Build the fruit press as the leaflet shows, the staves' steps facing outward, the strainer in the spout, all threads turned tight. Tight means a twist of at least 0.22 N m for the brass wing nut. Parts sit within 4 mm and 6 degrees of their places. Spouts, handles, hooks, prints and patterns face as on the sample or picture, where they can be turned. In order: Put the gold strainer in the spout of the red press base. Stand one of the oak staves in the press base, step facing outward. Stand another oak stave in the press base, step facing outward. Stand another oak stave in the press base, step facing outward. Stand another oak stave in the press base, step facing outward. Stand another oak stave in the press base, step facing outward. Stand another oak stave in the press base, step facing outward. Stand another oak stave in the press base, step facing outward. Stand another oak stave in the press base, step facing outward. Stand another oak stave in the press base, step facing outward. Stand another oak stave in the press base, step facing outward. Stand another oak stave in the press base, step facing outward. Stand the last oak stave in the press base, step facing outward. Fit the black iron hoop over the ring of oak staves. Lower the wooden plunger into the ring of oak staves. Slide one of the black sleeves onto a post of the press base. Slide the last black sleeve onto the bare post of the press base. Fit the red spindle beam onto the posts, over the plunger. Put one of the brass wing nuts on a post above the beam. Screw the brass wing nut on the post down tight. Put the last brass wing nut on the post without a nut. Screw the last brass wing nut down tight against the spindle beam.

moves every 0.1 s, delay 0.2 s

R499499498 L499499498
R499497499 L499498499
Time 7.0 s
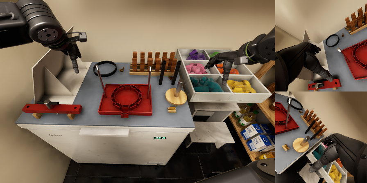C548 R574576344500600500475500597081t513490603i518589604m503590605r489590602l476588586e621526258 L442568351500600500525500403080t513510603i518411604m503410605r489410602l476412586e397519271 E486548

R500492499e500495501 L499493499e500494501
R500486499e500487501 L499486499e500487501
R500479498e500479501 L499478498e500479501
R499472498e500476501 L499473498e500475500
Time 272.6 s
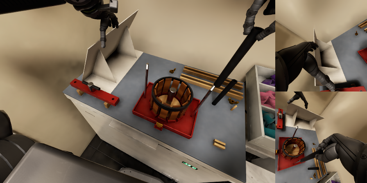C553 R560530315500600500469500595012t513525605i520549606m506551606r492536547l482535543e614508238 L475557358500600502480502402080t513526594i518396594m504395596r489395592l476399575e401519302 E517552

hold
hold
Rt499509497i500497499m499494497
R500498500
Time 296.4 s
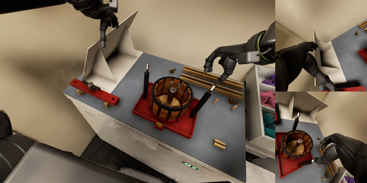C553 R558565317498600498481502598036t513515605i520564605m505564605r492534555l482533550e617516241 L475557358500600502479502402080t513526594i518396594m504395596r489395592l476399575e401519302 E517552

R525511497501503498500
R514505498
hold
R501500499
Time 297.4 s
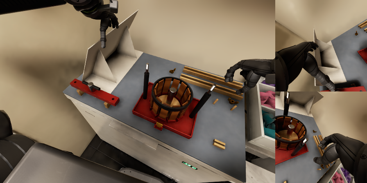C553 R574572314500600500486500599036t513515605i520564605m505564605r492534555l482533550e624526231 L475557358500600502480502402080t513526594i518396594m504395596r489395592l476399575e401519302 E517552

hold
hold
hold
B496498500
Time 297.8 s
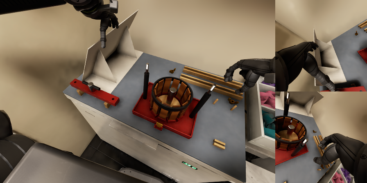C553 R574572315500600500486500599036t513515605i520564605m505564605r492534555l482533550e624525231 L475557358500600502479502402080t513526594i518396594m504395596r489395592l476399575e401519302 E517552

B485491500
B472483501
B465479501
B466480500
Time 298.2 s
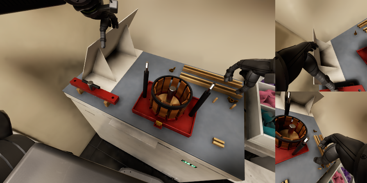C553 R574572314500600499486501599036t513515605i520564605m505564605r492534556l482533550e624525230 L475558357500600501480501402080t513526594i518396594m504395596r489395592l476399575e401519301 E517552

B475485500
B489493500
hold
hold
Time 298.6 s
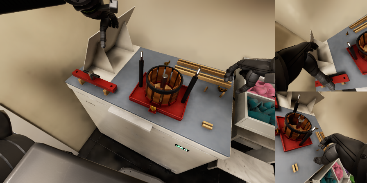C552 R574572316500600501486499599036t513515605i520564605m505564605r492534555l482533550e623526236 L475556359500600503479503402080t513526594i518396594m504395596r489395592l476399575e400520307 E517552

hold
R500498494
hold
hold
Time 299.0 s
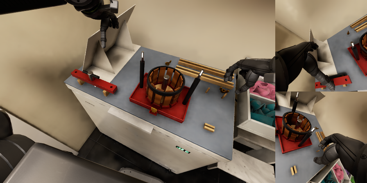C553 R574572314500600500486500599036t513515605i520564605m505564605r492534556l482533550e624525230 L475558358500600501479501402080t513526594i518396594m504395596r489395592l476399575e401519301 E517552

hold
hold
hold
hold
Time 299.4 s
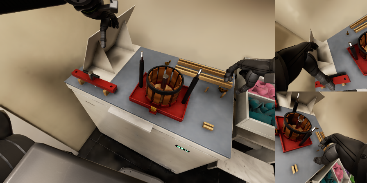C552 R574572315500600500486500599036t513515605i520564605m505564605r492534556l482533550e624525232 L475557358500600502479502402080t513526594i518396594m504395596r489395592l476399575e401519303 E517552

hold
hold
Lt500498502i500502502m500502501r500502501
Lt502493505i501507506m500505504r500521506l500508507
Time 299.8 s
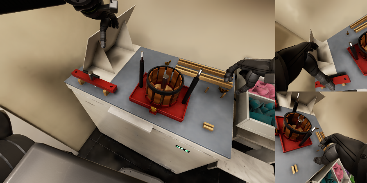C552 R574572314500600500486500599036t513515605i520564605m505564605r492534556l482533550e624525231 L475557358500600502480502402080t513526594i518396594m504395596r489395592l476399575e401520302 E517552

Lt500489508i502510508m501510507r501557495l503536514
Lt500487507i502511506m501513507r502564472l506561497
Lt500491504i501509504m501510505r502543459l506556470
Lt499495502m501506503r501515470l502530463
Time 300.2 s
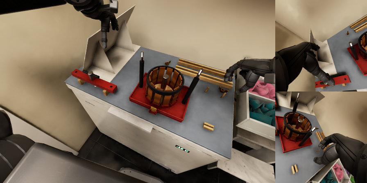C553 R574572314500600500486500599036t513515605i520564605m505564605r492534556l482533550e624525231 L475557358500600502479502402080t514518600i519404601m504402601r490439595l478424588e401519302 E517552

Lr501502490l502506477
Li500501501r500500495l501500494
Lr500500498l501500498
L499501499t500497501i500509502m500503500r500500498l500499498
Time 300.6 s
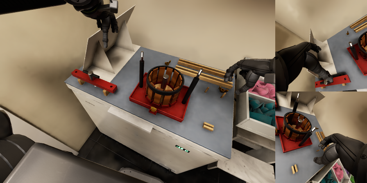C553 R574572314500600500486500599036t513515605i520564605m505564605r492534556l482533550e624525231 L475557358500600502480502402080t513511603i520410604m505410605r492466558l482468552e401520302 E517552

L496505497t500491501i500514501m500509500
L492511496500501501500t500488501i500513500m500512500
L485520493501502501500t500489500i500510499m500512500
L478529491501503502500t500489500i500511500m500512500
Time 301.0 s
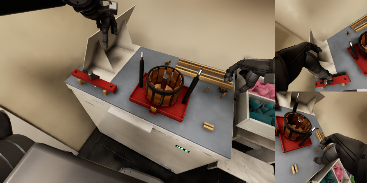C553 R574572314500600500486500599036t513515605i520564605m505564605r492534556l482533550e623525231 L474558357500600502479502402072t512505605i520422606m505417605r492466556l482467550e400520302 E517552

L471538488501504502500t500488500i500506500m500512500
L467543488501505502500t500494500i500506500m500505500
L464544493501506502500t500495500i500503500m500505500
L463542499500507501500t500499500i500501500m500501500
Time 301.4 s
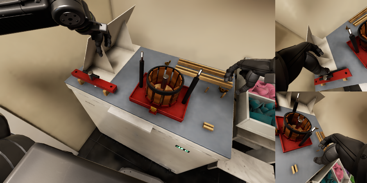C553 R574572314500600500486500599036t513515605i520564605m505564605r492534556l482533550e624525231 L466569355498600503476502403045t512490605i520433605m505432605r492466556l482467550e394527299 E517552

L462539509500508499500t501490499i500504500m500506499r500500499l500500499
L462536517499509497500t500498500i500501500m500501500l501500500
L464533521499509497500t500492499i500504500m500505499
L468531520498509498500t500502500i500498500m500499500
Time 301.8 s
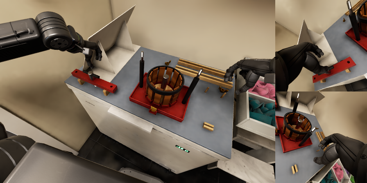C552 R574572315500600500486500599036t513515605i520564605m505564605r492534556l482533550e624525231 L453585356498600503467503406035t513484604i520437605m505436605r492466555l482467549e385541290 E517552

L477529514498508499500
L485525509499506500500
L493519503
L498513500500501501500
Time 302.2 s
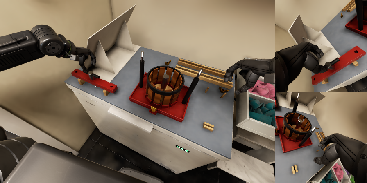C553 R574572315500600500486500599036t513515605i520564605m505564605r492534556l482533550e624525231 L443596362501600501457501410036t513485604i520436605m505436605r492466555l483467550e382547286 E517552

hold
hold
hold
L500500499
